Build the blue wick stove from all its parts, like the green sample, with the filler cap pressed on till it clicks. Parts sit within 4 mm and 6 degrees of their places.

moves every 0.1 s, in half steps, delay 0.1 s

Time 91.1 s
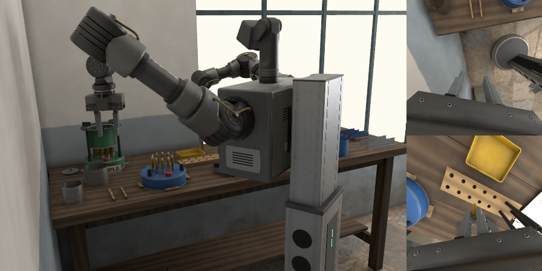C515 R497622665500600500549500587010e552532674 L428576522500600500600500502041e446502463

R440488407500530500500e426494456
R438486407500530500500e430492454
R438488407498530500500e429480442
R440488407500530500500e430480438
R440486407500530502500e432488436
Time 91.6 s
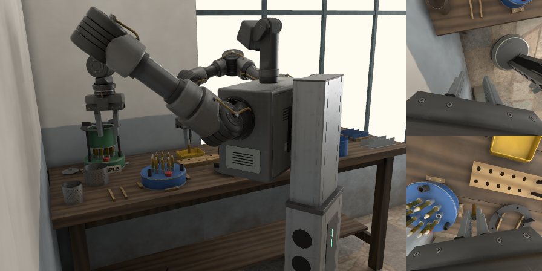C515 R483620644501600500568500573010e537530664 L429576522500600500600500502041e446502463

R442490409500530500500e434500437
R445500416500528500500
R452510428500524500500
R470524452500514502500
R486528479500506502500
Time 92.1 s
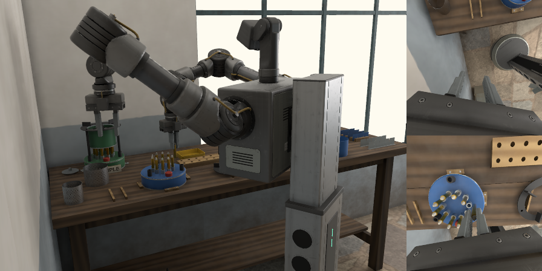C515 R468619620501600500585499553010e519531647 L428576522500600500600500502041e446502463

R498520496
hold
hold
R500500500
hold
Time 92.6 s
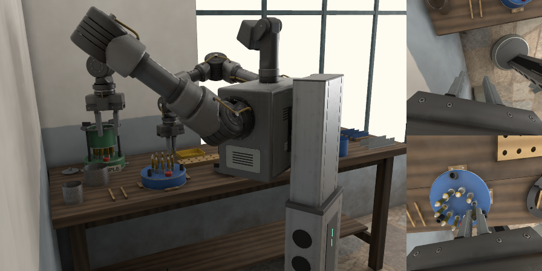C515 R467622619500600500585500552010e518533647 L429576523500600500600500502041e446502463

R500502500
R500506502
R500508502
R500510502
R500510500
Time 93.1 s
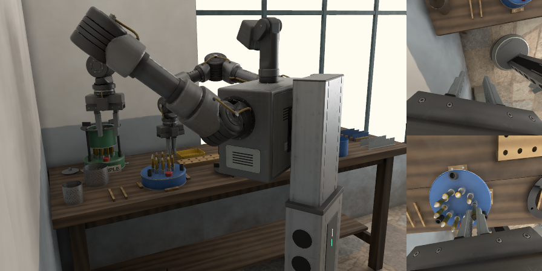C515 R467624619500600500585500552010e518534647 L429576522500600500600500502041e446502463

R502510500
R502510500
R502510500
R500510500
R500510500
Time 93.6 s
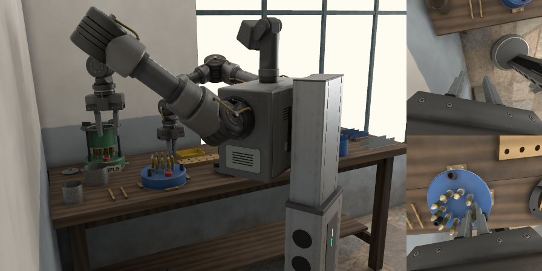C515 R467626619500600500585500552010e518536647 L429576522500600500600500502041e446502463

R500510500
R500510500
R500508500500500500510
R500504500500500500508
hold
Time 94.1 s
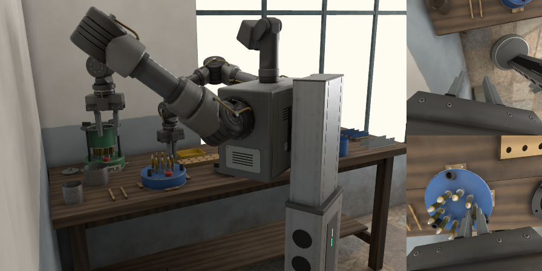C515 R467629619500600500585500552010e517537647 L429576522500600500600500502041e446502463

hold
hold
hold
hold
hold
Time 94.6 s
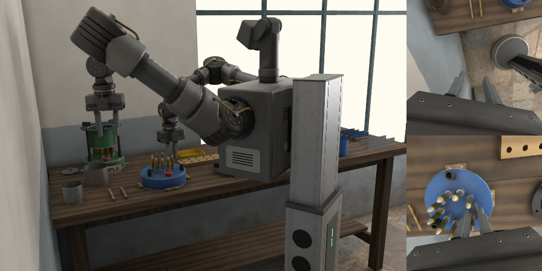C515 R467629619500600500585500552018e517537647 L429576522500600500600500502041e446502463

hold
hold
hold
hold
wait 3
R500480500
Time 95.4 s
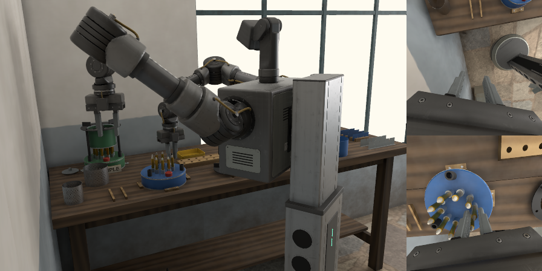C515 R467629619500600500585500552018e517537647 L429576522500600500600500502041e446502463

R502458500
R506426501e520444496
R518412502500500500526e532420493
R549426506e547426514
R583456511e562452541
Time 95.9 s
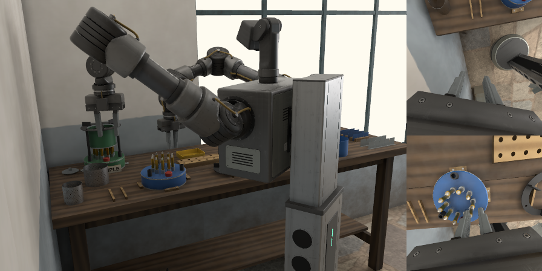C515 R469614620500600501585500552020e521528647 L428576522500600500600500502041e446502463

R604494513e565484561
R608522517e562504563
R610538515
R609540513
R607538513
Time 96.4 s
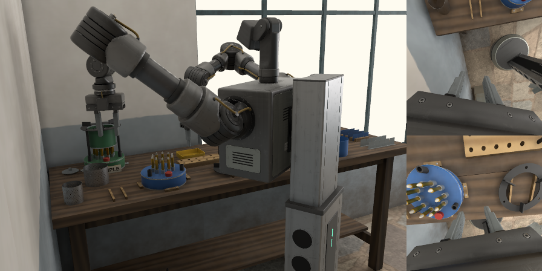C515 R495616623499600500585500552044e536523660 L429576523500600500600500502041e446502463

R604538513
R595544512
R581550511
R551548508e514530519
R522538502
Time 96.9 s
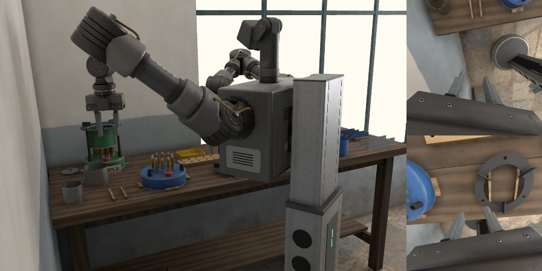C515 R518627626499600500585500552044e547530671 L429576522500600500600500502041e446502463

R506522499
hold
hold
hold
R500496500 L500498500
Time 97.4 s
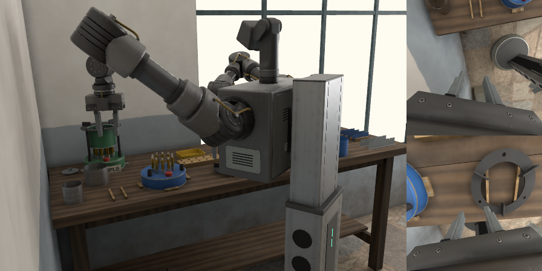C515 R519631626500600500585500552044e547534672 L429576522500600500600500502041e446502463

R498488500e498490500 L500490500e500486500
R500476500e498478500 L500476500e500472500
R500464500e498464500 L502462500e500460500
R502454500e500454500 L502454500e500456500
R500442500e504444500 L500442500e504448500
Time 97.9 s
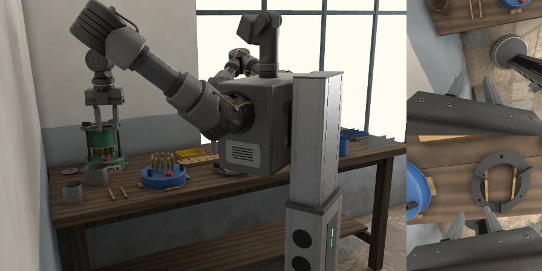C515 R519624626500600500585500552044e547527672 L429569522500600500600500502041e446495463

R500442500e504444500 L500442500e504448502
R500448500e502448500 L500446500e502450500
R502454498e500454500 L500454500e500454500
R500454500e500456500 L500456500e500456500
R500456500e500458500 L500458500e500456500
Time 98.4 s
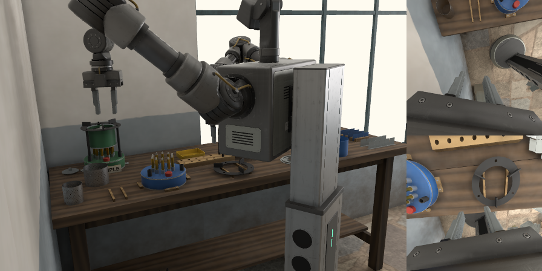C515 R519612626500600500585500552044e548516672 L429557522500600500600500502041e447485463

R500456500e500456500 L500456500e500456500
R500458500e498456500 L500456500e500456500
R500456500e500456500 L500454500e500456500
R500456500e500458500 L502456500e500456500
R500458500e500458500 L502458500e500458500
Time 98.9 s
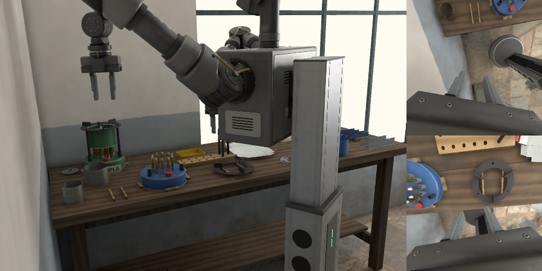C515 R519601626500600500585500552044e548505672 L429546522500600500600500502041e447474463

R500458500e500458500 L500458500e500458500
R500460500e498458500 L500460500e498460500
R500456500e500456500 L500458500e498456500
R500460500e498458500 L500460500e498456498
R502468500e494466501 L500468500e496462498
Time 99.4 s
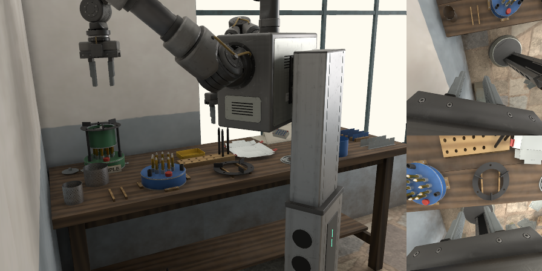C515 R519589626500600500585500552044e548492672 L429535523500600500600500502041e446461463

R502482500 L500482498e496476498
hold
hold
L500498502
hold
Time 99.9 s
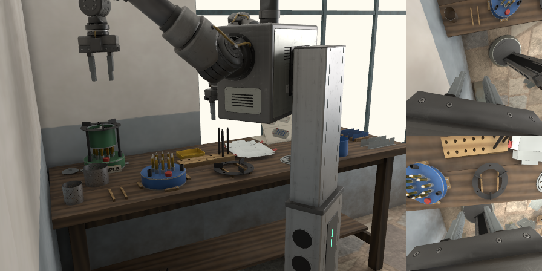C515 R519587626500600500585500552044e547490672 L428533522500600500600500502041e446458463

hold
R515508511
R532520525
R556538543
R571548556
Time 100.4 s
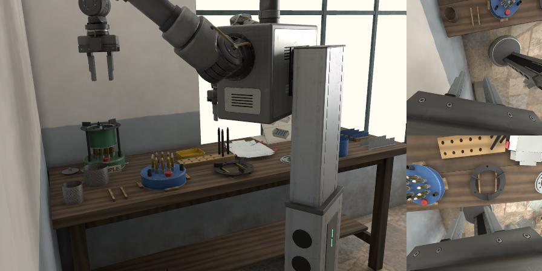C515 R523590629500600501585500552044e550492674 L428533522500600500600500502041e446458463

R584554563
R588554563
R590556561e618550536
R591556556
R591554552
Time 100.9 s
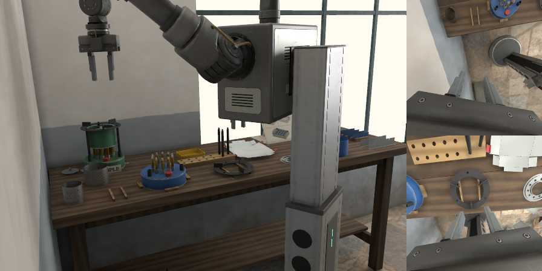C515 R544604644500600500585500552044e574505686 L429533523500600500600500502041e446458463

R594556548
R594556546e642560496
R598558544e645556479
R598556540500500500500e644548470
R599554536
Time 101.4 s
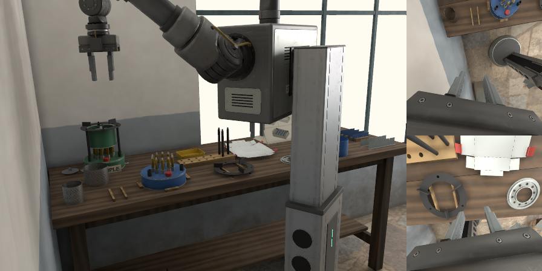C515 R567618656500600500585500552044e609519686 L429533523500600500600500502041e446458463

R601554533
R599554530 L500500498
R601556527
R600558523
R586568519500500500500
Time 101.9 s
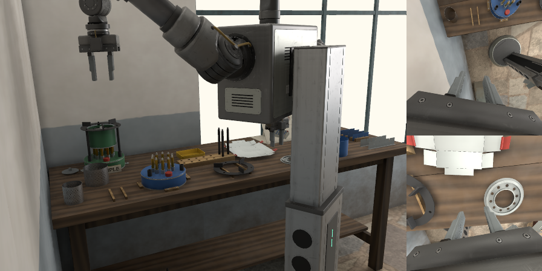C515 R595633665500600500585500552044e642524673 L429533522500600500600500502041e446458463

R565576512
R537568509
R514550505
R500524502
R500508498
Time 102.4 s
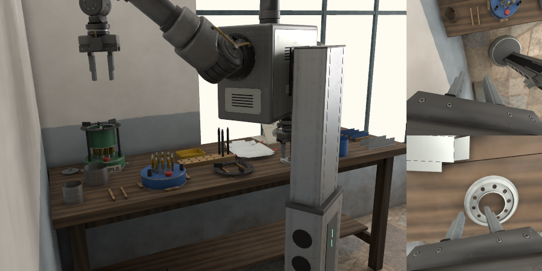C515 R604647667500600500585500552044e640526674 L429533523500600500600500502041e446458463

hold
hold
hold
R498510500
R496520498
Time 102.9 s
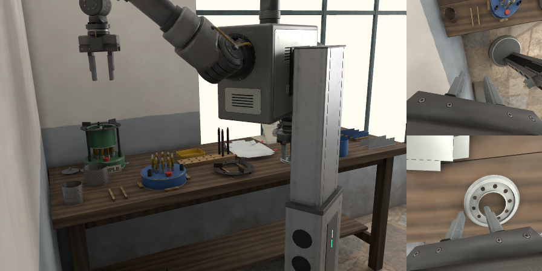C515 R604648666500600500585500552044e640526674 L429533522500600500600500502041e446458463

R498522498
R498518500
R500510500
hold
hold
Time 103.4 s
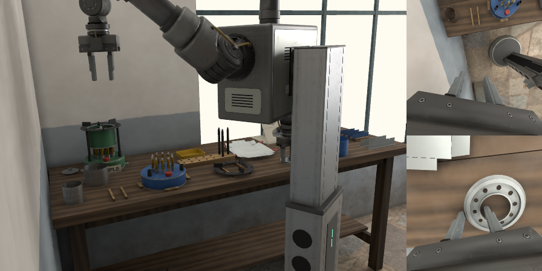C515 R604652666500600500585500552044e636529676 L429533522500600500600500502041e446458463

R500500500502502500460
R500500500500502500460
R500500500500500500460
R500500500500500500470
R500496500
R498478498500500500500
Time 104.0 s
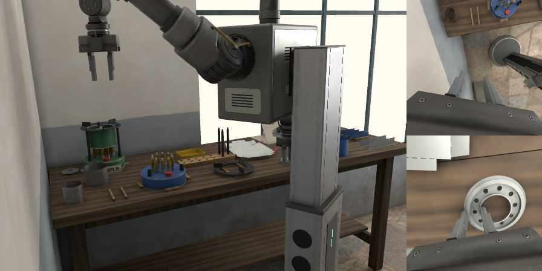C515 R604652666500600500586500551029e636529676 L429533522500600500600500502041e446458463

R488458495500498500500
R456448482500496500500
R425450470500492500500e477504512
R400460460500490500500
R392470457500490500500
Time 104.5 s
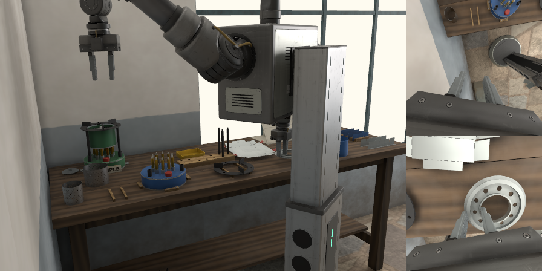C515 R594642662500600500584500554029e637527676 L429532522500600500600500502041e446458463

R384474456500490500500
R386474456500488500500
R388474455500488500500
R390474455500488498500
R388474455500490498500e347506517
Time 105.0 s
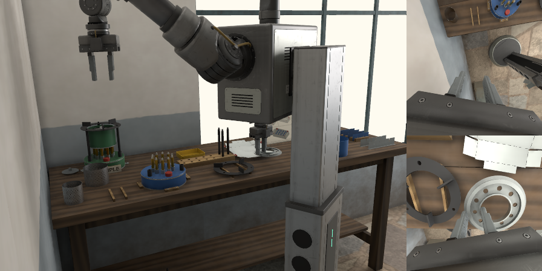C515 R566636651499600500578500562029e610533685 L429533523500600500600500502041e446458463

R388474455500490500500e348498505
R388474455500490500500e351494493
R390474453500488500500e358490484
R390474455500488500500e359480472
R390472455500490500500e369472467
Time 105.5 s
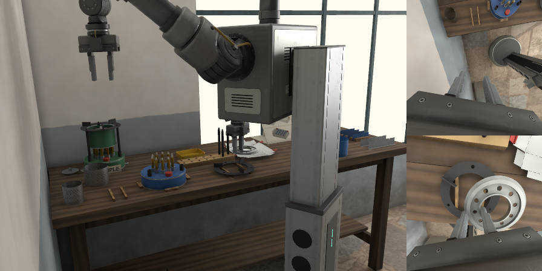C515 R538629640500600500572500569029e574534685 L429533523500600500600500502041e446458463

R388472455500490500500
R388474455500490500500
R388474455500488500500
R390474455500488500500
R390472457500490502500
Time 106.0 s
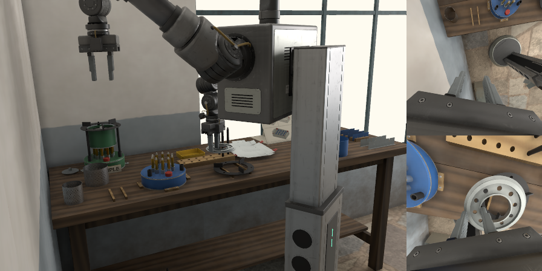C515 R508622628501600500565500576029e540527672 L429533522500600500600500502041e446458463

R388472455500490502500
R388474455500490502500
R390474455502490500500e419476427
R388474457500490500500e423472422
R390472455500488500500e425468416
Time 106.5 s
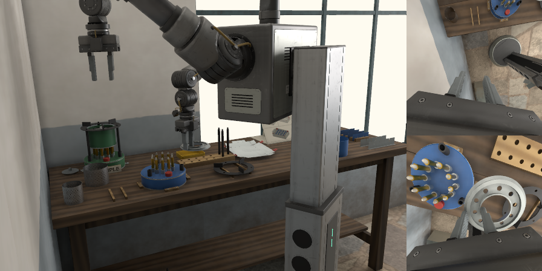C515 R483617618500600500559500581029e523524659 L429533522500600500600500502041e446458463

R390474457500488502500e432472413
R392478457502490502500
R398496461500490502500
R413520465500492502500
R446538479
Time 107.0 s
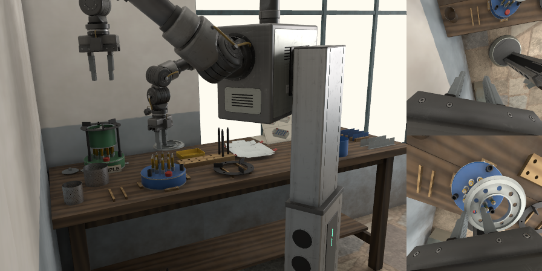C515 R456613607500600500551500586029e507519637 L429533522500600500600500502041e446458463

R475540492
R496526502
R502510504
hold
hold
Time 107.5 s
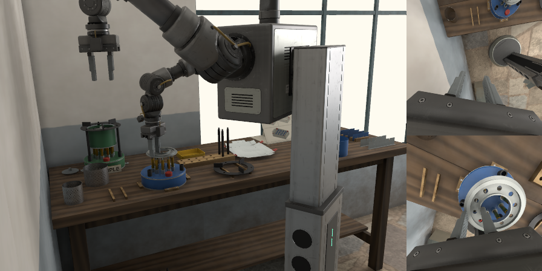C515 R451619606499600500550500587029e503524628 L429533523500600500600500502041e446458463

hold
R504500498502496498500
R506502495502494498500
hold
R504500498
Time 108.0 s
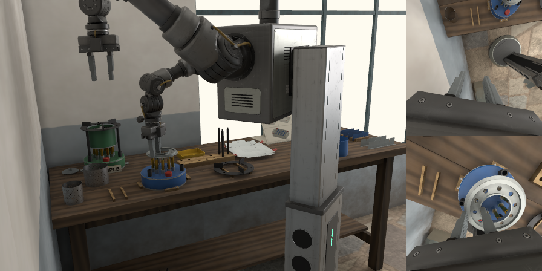C515 R452620605500600501548499588029e502524627 L429533522500600500600500502041e446458463

hold
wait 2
R500500500500498500500
R500504500
R500508500500496500500
R500510500
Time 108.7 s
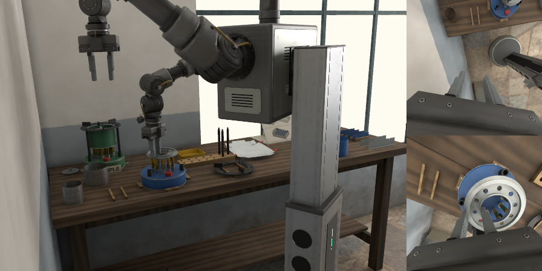C515 R452620605500600501547499588029e503525627 L429533522500600500600500502041e446458463

R500510500
R502510500
R502510500
R500508500
R500508500500500500510
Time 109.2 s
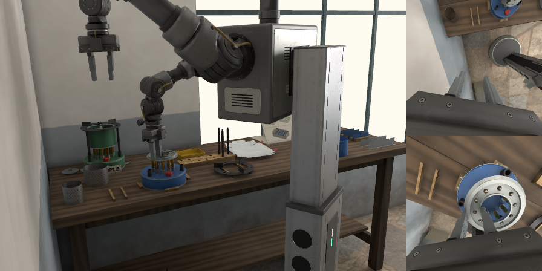C515 R452623605500600500546499589029e502527626 L429533522500600500600500502041e446458463

R500504500500500500509
hold
hold
hold
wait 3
R502478500 L491502485500494500540
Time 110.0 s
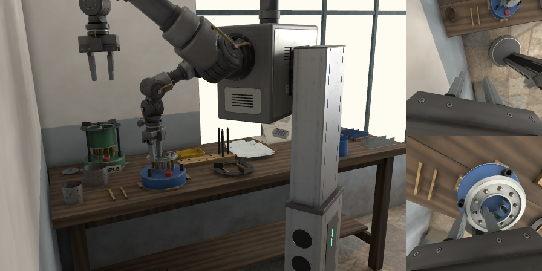C515 R452624605500600500546500589038e502527626 L429533522500600500600500502041e446458463

R506454503 L479506468500486500540
R520428518 L468518451500480500540
R541420533 L465532447500478500540
R565430551 L475538462500484500531
R580446565e559450599 L489532485
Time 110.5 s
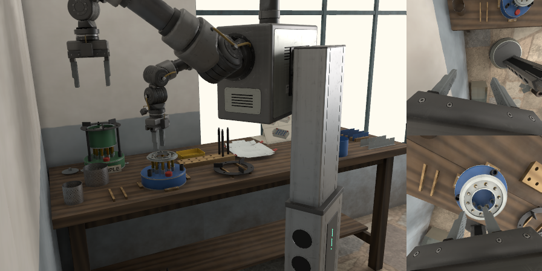C515 R457610609500600501546499589038e505519634 L422537513501600500599499516085e445462457

R589458575e564440591 L498518498
R593460576e569442584 L502506504
R595460572e580450585
R592458570 L502500498
R590458571
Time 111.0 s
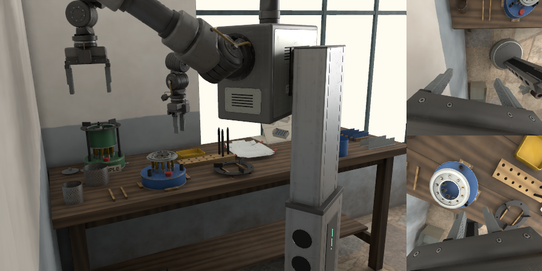C515 R479599627499600501546500589038e522505657 L421541512500600500599500517094e443466455

R589460573 L500500500500498500500
R591462574
R591462574
R591460572e604468547
R590460571e608466539
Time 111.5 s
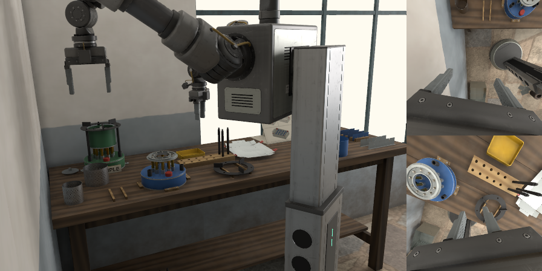C515 R501589645499600500546500589038e546498674 L421541512500600500598500518094e443466455

R590458571e609458529
R588458571e612460522
R589458573e614472518
R588462571e616488516
R586462569e611496510
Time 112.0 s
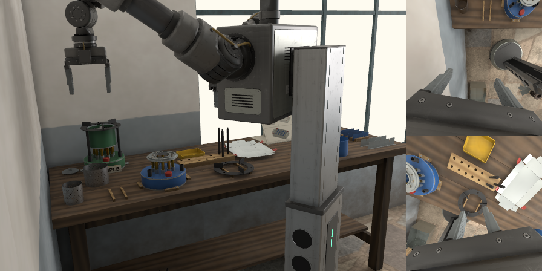C515 R526578664500600500546500589038e580489683 L421541512500600500598500518094e443466455

R578468564500500498500e599492504
R556486545e564488496
R534504527e534494497
R513510511
R502506504
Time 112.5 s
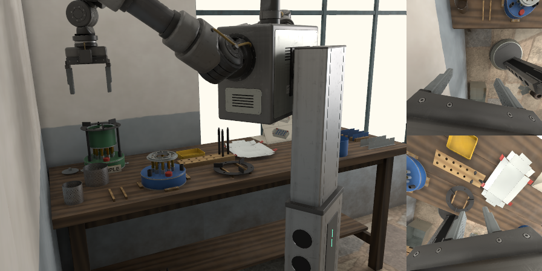C515 R538575674500600500546500589038e595488683 L422541512500600500598500518094e443466455

hold
hold
hold
hold
hold
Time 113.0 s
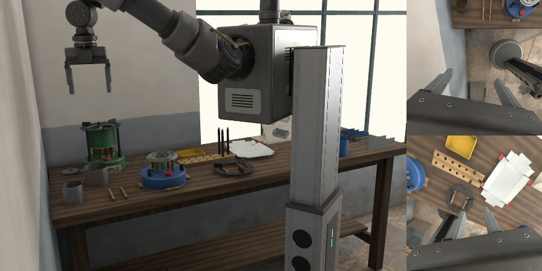C515 R538575675500600500546500589038e595488683 L422541512500600500598500518094e443466455

B500500494
B500500484
B500500471
R504500502 L502498504 B500500459
R504500504500502500500 B500500449
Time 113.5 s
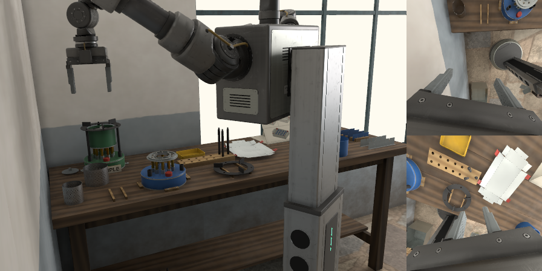C515 R546575676501600500551499586038e601488682 L420541520500600500599500512094e440466460

R504500502 B500500440
B500500433
R502500500 L500500500500502500500 B500500426
R502500500 B500500421
L502500502 B501500419
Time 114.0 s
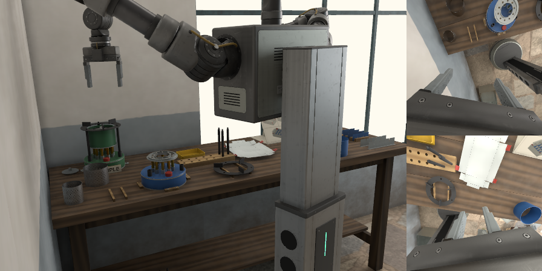C515 R581575677501600500570499571038e634488670 L422541555500600500599500488094e428466490

B501500418
B500500418
B500500423
B500500428
B500500434
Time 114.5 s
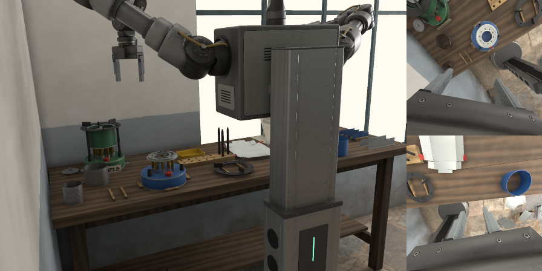C515 R627576665501600500589500546038e678488639 L438541599500600500590500457094e422466540

B500500441
L498500498 B501500451
R498500500 B501500461
L498500498 B500500472
R496498500 B500500484
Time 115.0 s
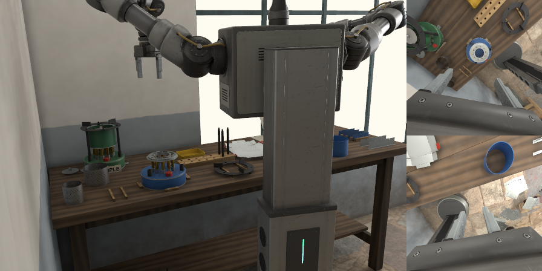C515 R648576654501600500595500530038e694488619 L451541620500600500582500443094e426466564

R496498500 L495500494500498500500
R496498500 L496500496
hold
hold
hold
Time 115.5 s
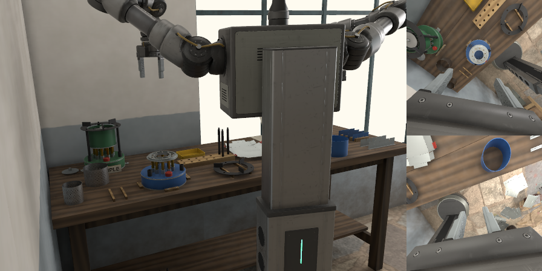C515 R649575653501600500596499529038e695488618 L451541621500600500582500443094e426466565

hold
hold
hold
hold
L483508510
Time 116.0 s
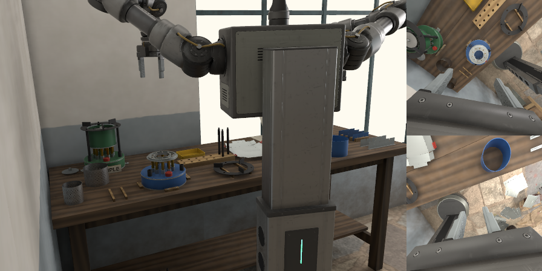C515 R649575653501600500596499529038e695488618 L451541621500600500582500443094e426466565

L466516521500498500500
L441530535
L422540545500496500500
L408550546500496500500
L405554540500494500500e492530525
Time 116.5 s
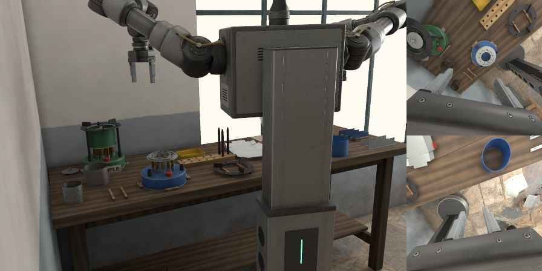C515 R649575653501600500596499529038e695488618 L439547628501600499583499445094e425470568

L404562526500494502500e487534517
L407566510502494502500e480540506
L409574492502494502500e473548494
L416578475502492502500e464558481
L424580458500492502500e459566467
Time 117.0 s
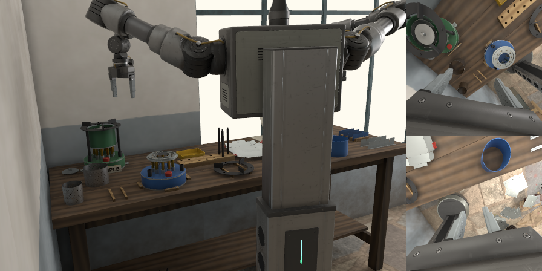C515 R649576653501600500596499529038e695488618 L416563631501600499586499449094e421479572

L433578446500492500500e456570454
L442578435500492500500e457572441
L449576426500492500500e458576431
L455574422500494502500e466570431
L455576422500494502500e472570428
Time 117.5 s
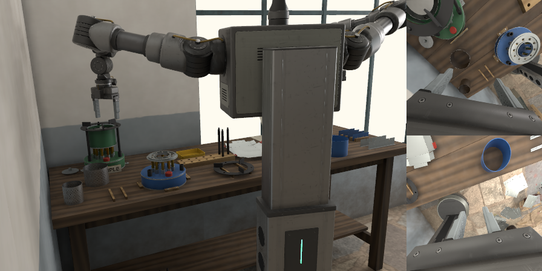C515 R649575653501600500596499529038e695488618 L401583616501600499589499455094e411496561

L455576422500494500500e478568430
L455574422500492500500e482566429
L455574422500492500500e489560437
L455574422500492500500e491554441
L455576422500492500500
